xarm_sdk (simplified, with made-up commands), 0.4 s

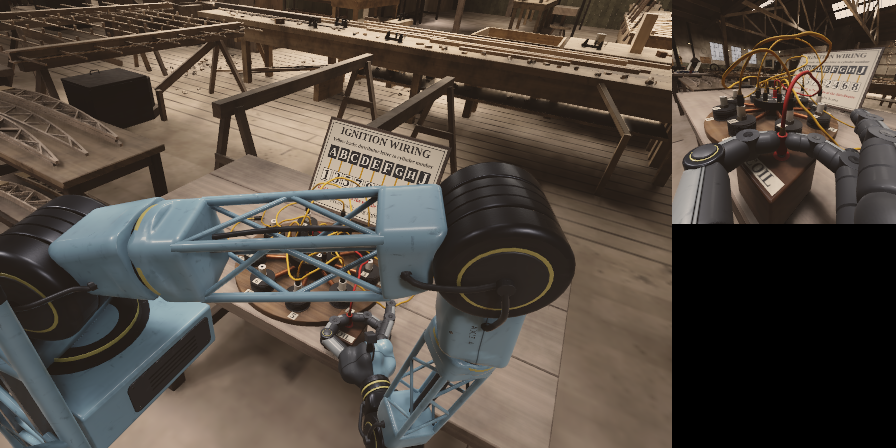R 464 -230 945, 75 66 0, 66 -75 0, 5, tips 0 -17 157, 30 95 176, 0 11 159, -30 99 175. Base. Camera -121 -454 1621, 75 35 -56, 46 -88 6
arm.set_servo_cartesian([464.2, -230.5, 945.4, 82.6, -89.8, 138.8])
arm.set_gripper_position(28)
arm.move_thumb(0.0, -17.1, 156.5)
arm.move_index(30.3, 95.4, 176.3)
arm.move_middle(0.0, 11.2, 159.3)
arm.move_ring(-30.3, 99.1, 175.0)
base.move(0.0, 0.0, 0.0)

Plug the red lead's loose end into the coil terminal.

arm.set_servo_cartesian([464.2, -230.7, 936.3, 126.2, -89.8, 95.1])
arm.set_gripper_position(0)
arm.move_thumb(0.0, -2.5, 148.2)
arm.move_index(30.3, 95.3, 176.4)
arm.move_middle(0.0, -12.9, 143.2)
arm.move_ring(-30.3, 99.0, 175.1)
base.move(-0.1, 0.0, 0.0)
